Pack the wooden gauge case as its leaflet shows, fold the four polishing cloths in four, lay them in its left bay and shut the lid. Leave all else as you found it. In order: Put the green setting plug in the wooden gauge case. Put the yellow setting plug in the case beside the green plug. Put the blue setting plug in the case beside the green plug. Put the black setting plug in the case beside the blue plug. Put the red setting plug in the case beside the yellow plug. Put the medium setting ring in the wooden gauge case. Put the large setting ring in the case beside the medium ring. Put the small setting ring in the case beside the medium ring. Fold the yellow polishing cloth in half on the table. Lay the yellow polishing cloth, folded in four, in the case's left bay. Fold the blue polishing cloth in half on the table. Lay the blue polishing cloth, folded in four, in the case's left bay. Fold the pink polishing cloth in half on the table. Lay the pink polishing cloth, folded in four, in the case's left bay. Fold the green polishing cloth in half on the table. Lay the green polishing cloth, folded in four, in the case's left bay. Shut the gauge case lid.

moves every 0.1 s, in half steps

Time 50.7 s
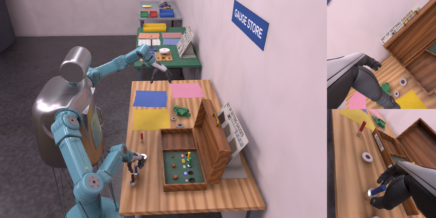C532 R461771521499600500574500567038t515520625i524573625m507573625e424710435 L496690630500600500400500494096t515512623i521394624m504394625e428678674

R500522500
hold
hold
hold
R502498502500500498500
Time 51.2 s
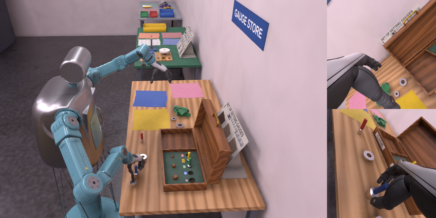C532 R461772521500600500574500567038t515520625i524573625m507573625e423711435 L496690630500600500400500494096t515512623i521394624m504394625e428678674

Rt500504500i500497500m500497500
Rt500506500i500495500m500495500
Rm500495500
Rt500505500i500495500m500495500
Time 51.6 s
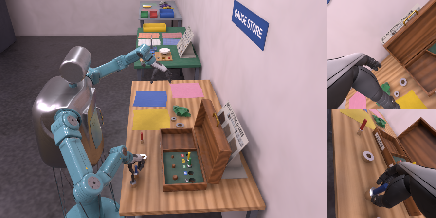C532 R461772521500600500574500567028t515526625i524569625m506568625e423711435 L496690630500600500400500494096t515512623i521394624m504394625e428678674

Rt500505500i500495500m500495500
Rt500505500i500495500m500495500
Rt500505500i500495500m500495500
Rt500505500i500495500m500495500
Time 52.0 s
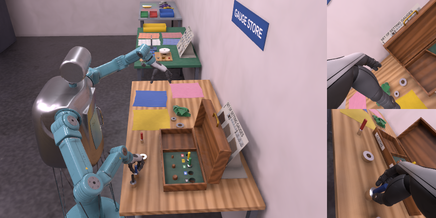C532 R461772521500600500574500567017t515531625i524563625m506563625e423711435 L496690630500600500400500494096t515512623i521394624m504394625e428678674

Rt500505500i500495500m500495500
Rt500505500i500495500m500495500
Rt500500499i500495500m500495500
Ri500495500m500499500
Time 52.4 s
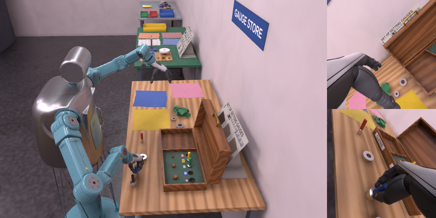C532 R461772521500600500574500567010t515533625i524558626m507558626e423711435 L496690630500600500400500494096t515512623i521394624m504394625e428678674

hold
Rt501508499i500498499m500498499
Rt501513497i499498498m500495498
Rt501510498i499499499m500496498
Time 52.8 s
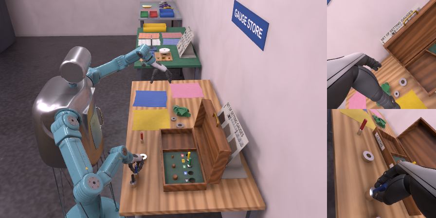C532 R461772521500600500574500567008t515535624i524557625m507558626e423711435 L496690630500600500400500494096t515512623i521394624m504394625e428678674

Ri499497499
Rt501509498i499495499m499495498
Ri499495498
Rt501510497
hold
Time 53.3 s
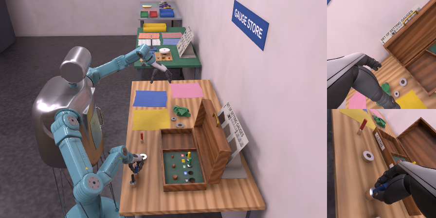C532 R461772521500600500574500567007t515535625i524557626m506557625e423711435 L496690630500600500400500494096t515512623i521394624m504394625e428678674

hold
R502480500
R504458500
R508434501e518468497
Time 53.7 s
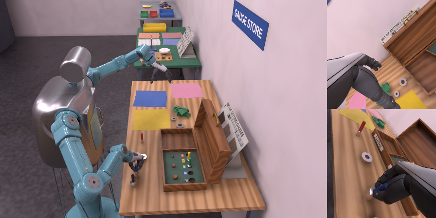C532 R461768521500600500574500567007t515536624i524558625m506557625e424710435 L496690630500600500400500494096t515512623i521394624m504394625e428678674

R512424501498502500500
R526432500498506500500t500510497i499494498m500495497
R542450501500512502500t500511497i499493498m500494497
R564470500500518502500t500512496
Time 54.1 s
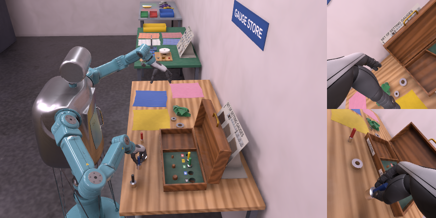C532 R467755521500600500577500564007t515536624i524557625m506557625e429704435 L496690630500600500400500494096t515512623i521394624m504394625e428678674

R578486499500522500500
R586494498500524498500
R588496498500524498500i498493497
R588496498500524500500
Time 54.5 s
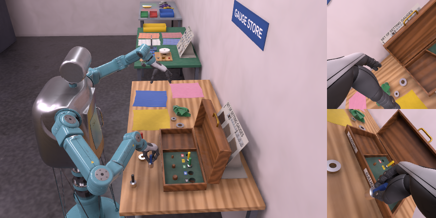C532 R484753521500600500586500551006t515536624i525557625m506557625e435705441 L496690630500600500400500494096t515512623i521394624m504394625e428678674

R588496498500524500500e536500534
R588494498500526498500e536498536
R588496498500526498500e535500540
R588498498500524498500e535502544
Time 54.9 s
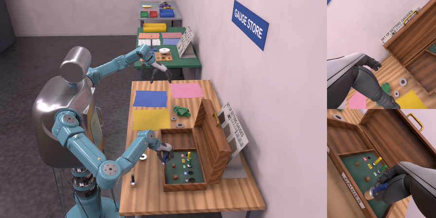C532 R500752520499600500593501536006t515536624i524557625m506557625e443706449 L496690630500600500400500494096t515512623i521394624m504394625e428678674

R588498500500522498500e535500546
R588502500500518498500
R588506502500510498500
R588514502
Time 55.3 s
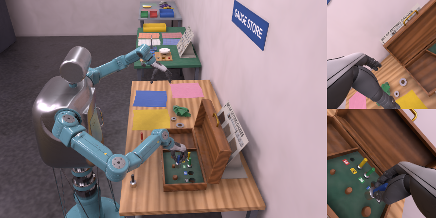C532 R521753520499600500598501522006t515536624i524557625m506557625e450706459 L496690630500600500400500494096t515512623i521394624m504394625e428678674

R588520504
R572532503498500498500
R548542501
R526542500500500498500
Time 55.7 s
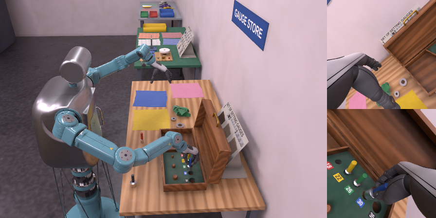C532 R536759521499600499598501521006t515536624i524557625m506557625e455706471 L496690630500600500400500494096t515512623i521394624m504394625e428678674

R510534501
R502518500
hold
hold
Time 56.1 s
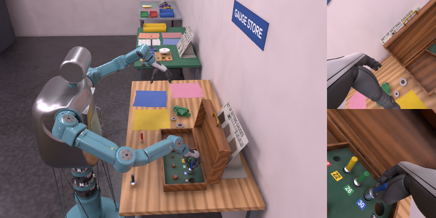C532 R538764521500600500598500521006t515536624i524557625m506557625e455708473 L496690630500600500400500494096t515512623i521394624m504394625e428678674

hold
R500500500
R502502500
R502504500
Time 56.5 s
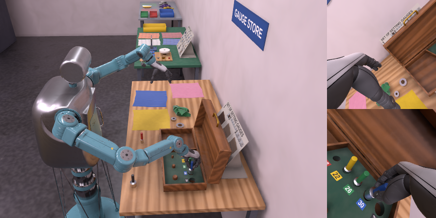C532 R538765521500600500598500521006t515536624i524557625m506557625e455708473 L496690630500600500400500494096t515512623i521394624m504394625e428678674

R500504500
R500506500
R500508500
R500510500
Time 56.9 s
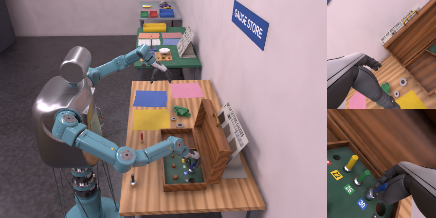C532 R538766521500600500598500521006t515536624i524557625m506557625e455709473 L496690630500600500400500494096t515512623i521394624m504394625e428678674

R500510498
R500510500
R500510500
R498510500
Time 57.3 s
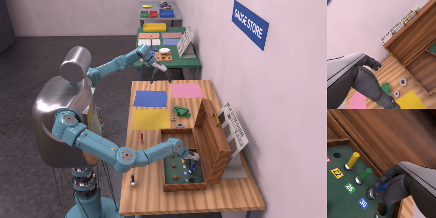C532 R538769520500600500598500521006t515536624i524557625m506557625e455710474 L496690630500600500400500494096t515512623i521394624m504394625e428678674

R498510500
R500508500
R500506500
R500504500
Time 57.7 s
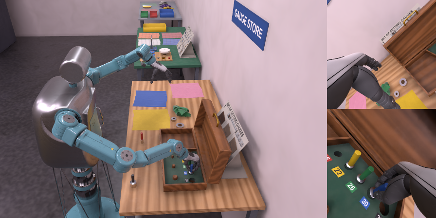C532 R538770521500600500598500521006t515536624i524557625m506557625e455711475 L496690630500600500400500494096t515512623i521394624m504394625e428678674

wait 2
R500504500t500506498i499496499m500497499
Rt500501500i500501500m500500501
Rt500499500m500501500
Rt500499500i500502500m500502500
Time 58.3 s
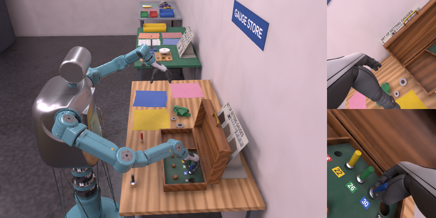C532 R538770521500600500598500521009t515534625i524558625m506557626e455711475 L496690630500600500400500494096t515512623i521394624m504394625e428678674

Rt500498500i500502500m500503500
Rt500497500i500503500m500503500
Rt500491500i500509500m500509500
Rt500488500i500512500m500512500
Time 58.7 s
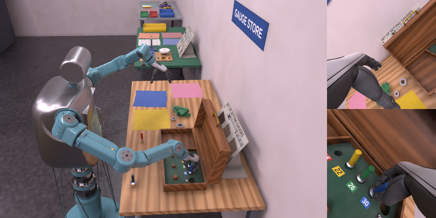C532 R538771521500600500598500521016t515531625i524562625m506562625e455711475 L496690630500600500400500494096t515512623i521394624m504394625e428678674

hold
Ri499506500
hold
Rt501500500m500501500
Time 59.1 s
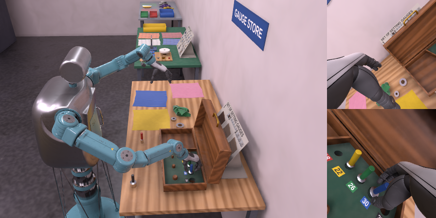C532 R538771521500600500598500521036t515521624i524572625m506572626e455711475 L496690630500600500400500494096t515512623i521394624m504394625e428678674

hold
hold
R500488500
R500468500e505482488
R498446498e507474480
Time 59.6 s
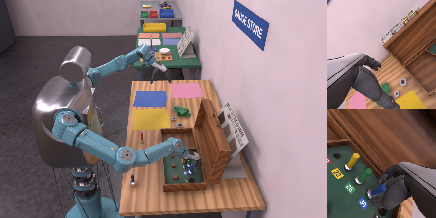C532 R538766521500600500598500521036t515522625i523572625m506572626e455709474 L496690630500600500400500494096t515512623i521394624m504394625e428678674

R490432497e504472472
R488442497
R494470498
hold
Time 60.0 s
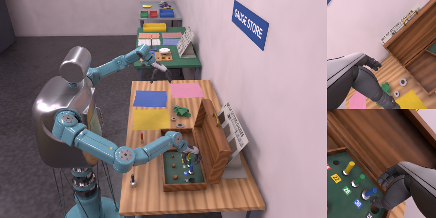C532 R536757520500600500598500521036t515522625i523572625m506572626e455705469 L496690630500600500400500494096t515512623i521394624m504394625e428678674

R500500500
hold
R494498500500498500500t500499500m500501500
R472488494500486500500
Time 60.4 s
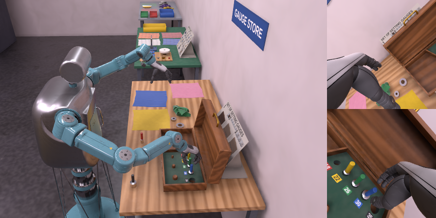C532 R535756520500600500597500523036t515521624i523572625m506573626e455705469 L496690630500600500400500494096t515512623i521394624m504394625e428678674

R445478488500472500500
R425478481500466500500
R415482480500464502500
R411490480500468502500
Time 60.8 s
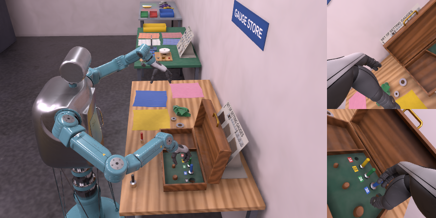C532 R520752517500600499589500545037t515521624i523572625m506573626e448704455 L496690630500600500400500494096t515512623i521394624m504394625e428678674

R411494482500474502500e454488433
R409498480500480502500
R407498480500484502500
R407500482502486502500
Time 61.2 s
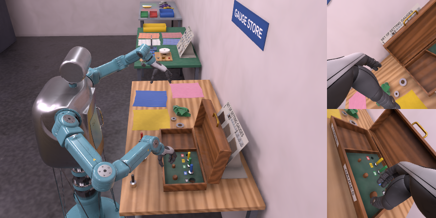C532 R500752513500600499582500557037t515521624i523572625m506573626e438702442 L496690630500600500400500494096t515512623i521394624m504394625e428678674

R407500482502486502500
R407500480500486502500
R407500480500486500500
R407500482500486500500
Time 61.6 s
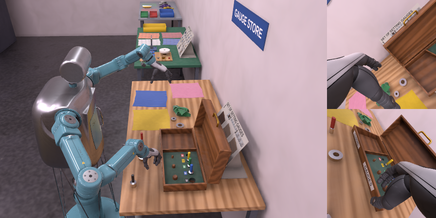C532 R481752509501600500576500565037t515521624i523572625m506573626e426699432 L496690630500600500400500494096t515512623i521394624m504394625e428678674

R407502480500486502500
R409504480500486502500
R415510482500486502500
R435530488500490502500
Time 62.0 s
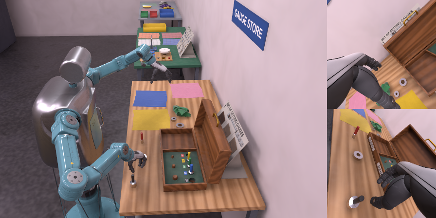C532 R463753505501600499569500572037t515521624i523572625m506573626e414694424 L496690630500600500400500494096t515512623i521394624m504394625e428678674

R458554491500494502500
R478576497
R492584499
R496570500
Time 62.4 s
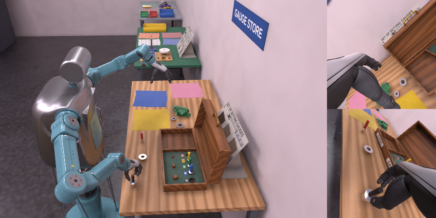C532 R458768504500600499568501573037t515521624i523572625m506573626e411697424 L496690630500600500400500494096t515512623i521394624m504394625e428678674

R498546500e506514504
R500520500
R502506500
hold
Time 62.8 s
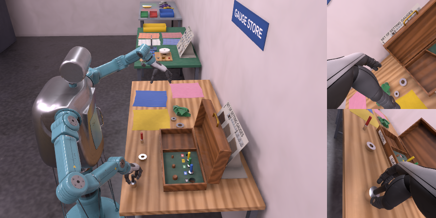C532 R458773504500600500568501573037t515521624i523572625m506573626e412699425 L496690630500600500400500494096t515512623i521394624m504394625e428678674

hold
hold
R500496500
R500494500502500498500t500503500i500498500m500497500
Rt500506500i500495500m500495500
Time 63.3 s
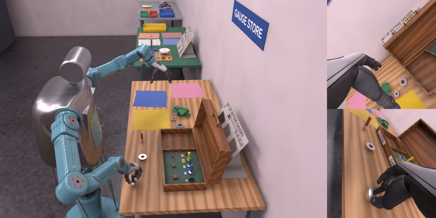C532 R458772504500600500568499573035t515522624i523572625m506572626e412699425 L496690630500600500400500494096t515512623i521394624m504394625e428678674

Rm500494500
Rt500505500i500495500m500494500
Rt500504500i500495500m500494500
Rt500504500i500495500m500494500
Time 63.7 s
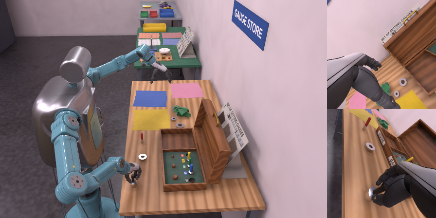C532 R458772504501600500568499573022t515528625i524565625m506565626e412699425 L496690630500600500400500494096t515512623i521394624m504394625e428678674

Rt500504500i500495500m500494500
Rt500504500i500495500m500494500
Rt500505500i500495500m500494500
Rt500505500i500495500m500494500
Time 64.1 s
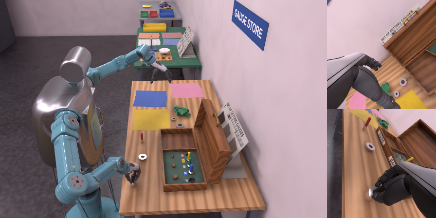C532 R458772504501600500568499573011t516532625i524559625m506558626e412699425 L496690630500600500400500494096t515512623i521394624m504394625e428678674

Rt500505500i500495500m500494500
Rt499500500i500495500m500499499
hold
Rt500508498i500498499m500495498
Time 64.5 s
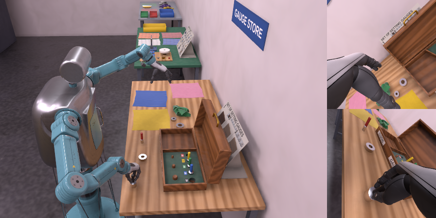C532 R458772504501600500568499573010t515532625i524556626m506557626e412699425 L496690630500600500400500494096t515512623i521394624m504394625e428678674

Rt501513496i499497498m500493497
hold
Rt501512496i499496498
hold
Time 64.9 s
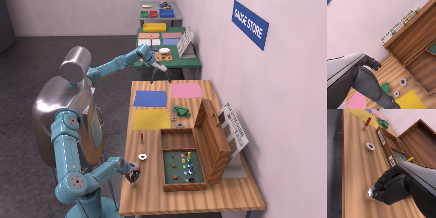C532 R458772504500600500568499573007t516534625i524556625m507556626e411699425 L496690630500600500400500494096t515512623i521394624m504394625e428678674

Rt501511497
Rm499494498
hold
hold
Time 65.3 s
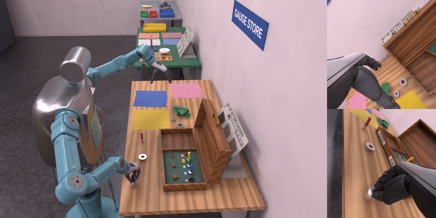C532 R458772504501600500568499573007t516534625i524556625m506555626e411699425 L496690630500600500400500494096t515512623i521394624m504394625e428678674

R502480500
R504460500
R506438500
R510426501500500502500
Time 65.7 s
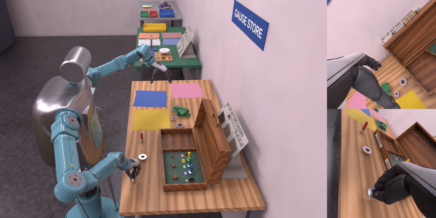C532 R459763504500600500568499573007t516534625i524557625m506555626e411696424 L496690630500600500400500494096t515512623i521394624m504394625e428678674

R522432501498504502500t500512496i498494498m500494497
R538448503498510500500t500513496i498493498m500493497
R558468504500518500500t501515495m500492496
R572484503500522500500
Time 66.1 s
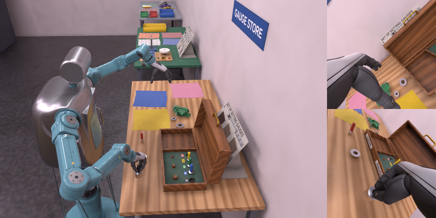C532 R468753504500600500574500567006t516535625i524557626m507555626e415694425 L496690630500600500400500494096t515512623i521394624m504394625e428678674

R580492505500524500500
R584496504500526500500
R584496504500526498500
R584496504500526498500e548516533
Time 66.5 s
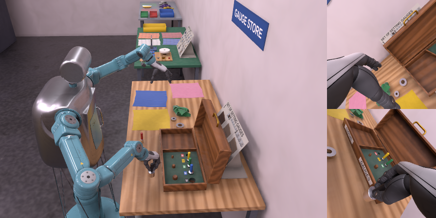C532 R484753505499600500584501554006t516535625i524557626m507555626e424699430 L496690630500600500400500494096t515512623i521394624m504394625e428678674

R584496506500526498500
R584496506500526500500
R584496504500524500500
R584496504500524498500
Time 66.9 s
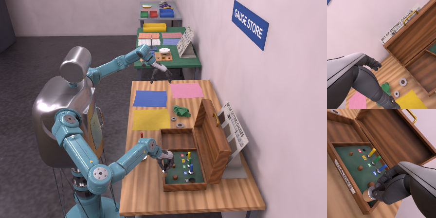C532 R504752506499600500593501536006t516535625i524557626m507555626e435703439 L496690630500600500400500494096t515512623i521394624m504394625e428678674

R582498503500526498500
R582498505500524498500
R584502506498516498500
R584508504e543498551
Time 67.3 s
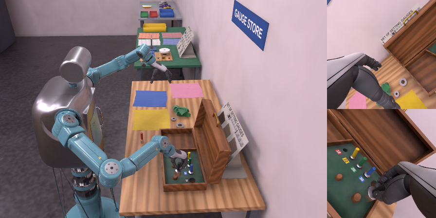C532 R521753507499600500598501522006t516535625i524557626m507555626e444705449 L496690630500600500400500494096t515512623i521394624m504394625e428678674

R584514504500502498500t500514495e542496555
R582520503
R564532504
R544542503
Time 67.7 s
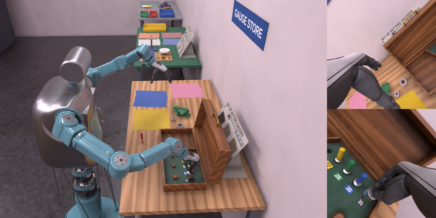C532 R536759508499600500598501521006t516535624i524557626m507555626e452705461 L496690630500600500400500494096t515512623i521394624m504394625e428678674

R522540501
R508532499
R502516498
hold
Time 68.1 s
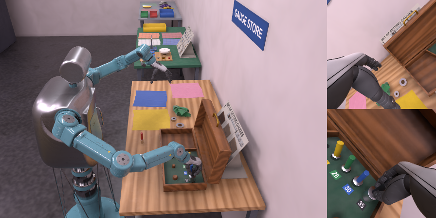C532 R538764507500600500598500522006t516535624i524557626m507555626e453707465 L496690630500600500400500494096t515512623i521394624m504394625e428678674

hold
hold
R500500500
R502500498
R502500498
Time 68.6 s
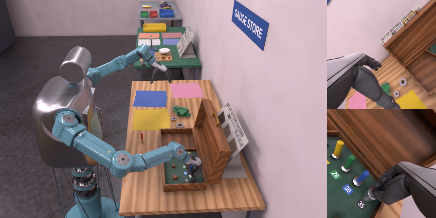C532 R539764507500600500598500522006t516535624i524557626m507555626e453708465 L496690630500600500400500494096t515512623i521394624m504394625e428678674

R502502500
R500504502
R500506500t499514496i499492497
R500508500
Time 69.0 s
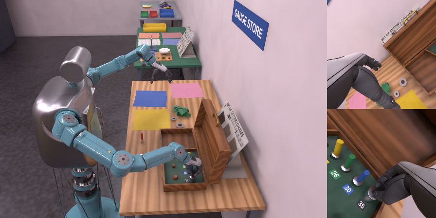C532 R539765507500600500598500522006t516535624i524557626m507555626e453708466 L496690630500600500400500494096t515512623i521394624m504394625e428678674

R500510500
R500510500
R500510500
R500510500
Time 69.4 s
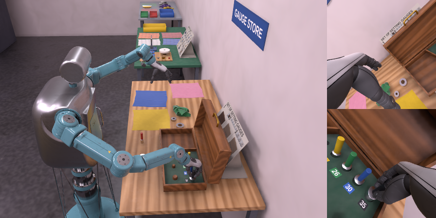C532 R539768507500600500598500522006t516535625i525556625m507555626e453709467 L496690630500600500400500494096t515512623i521394624m504394625e428678674

R500508500
R500508500
R500508500
R500506500
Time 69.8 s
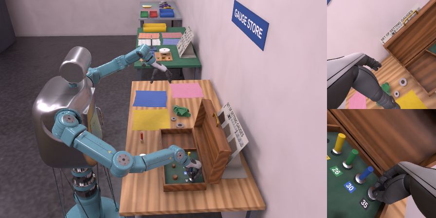C532 R539770507500600500598500522006t516534625i525556625m507555626e452710467 L496690630500600500400500494096t515512623i521394624m504394625e428678674

R498506500
hold
R500500500
hold
hold
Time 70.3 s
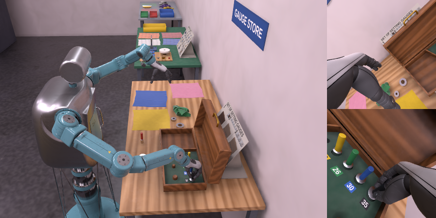C532 R539770508500600500598500522006t515534625i525555625m507555626e452710467 L496690630500600500400500494096t515512623i521394624m504394625e428678674

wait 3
Rt501514495i498494498m499494497
Rt500507498i499497499m500497499
Rt500499500i500501500m501500500
Rm500501500
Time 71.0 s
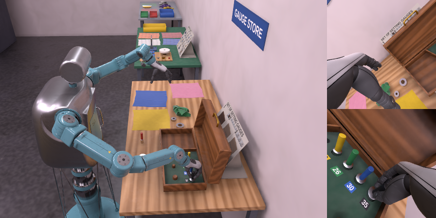C532 R539770508500600500598500522008t516533625i524556625m507555626e452710467 L496690630500600500400500494096t515512623i521394624m504394625e428678674

Rt500499500i500502500m500502500
Rt500498500i500502500m500503500
Rt500497500i500503500m500504500
Rt500492499i500509500m500511499
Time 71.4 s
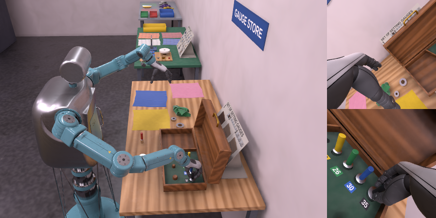C532 R539770508500600500598500522013t515531625i525559625m507558626e452710467 L496690630500600500400500494096t515512623i521394624m504394625e428678674

Rt500488499i500513500m500515499
Rt500492499i499512500
Rm500506500
hold
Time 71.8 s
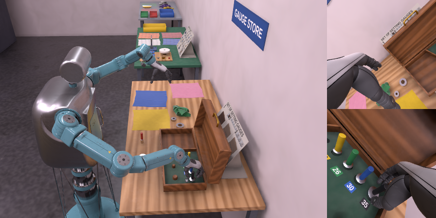C532 R539770508500600500598500522036t515521624i524572625m507572625e452710467 L496690630500600500400500494096t515512623i521394624m504394625e428678674

hold
R500488498
R500466498
R496444502
R492430505
